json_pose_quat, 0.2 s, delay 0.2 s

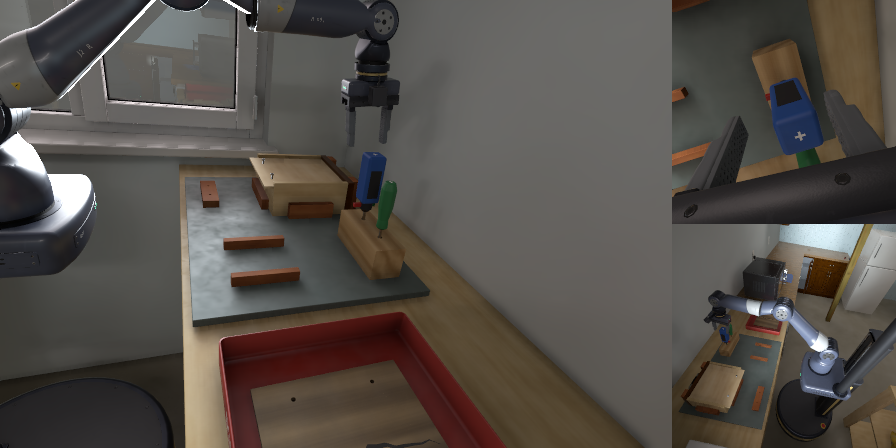R 719 1 265, 12 0 -99, 99 2 12, 66. Base. Camera 354 -726 454, 36 82 -44, 93 -34 14
{"arm": {"position": [0.719, 0.001, 0.265], "rotation": [0.041, 0.700, 0.711, 0.043], "gripper": 0.066}, "base": [0.000, 0.000, 0.000]}

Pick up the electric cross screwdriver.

{"arm": {"position": [0.725, -0.018, 0.225], "rotation": [0.015, 0.702, 0.712, 0.023], "gripper": 0.056}}
